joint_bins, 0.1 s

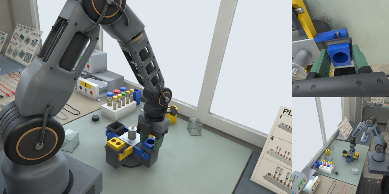R joints 26 23 125 1 32 -15, 390 -158 122, 0 1 -100, -20 -98 -1, 49. Torso joints 589. Base. Camera -191 -369 591, 83 35 -43, 43 -90 9

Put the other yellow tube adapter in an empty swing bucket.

128 125 128 128 131 128 134 128 128 128 128
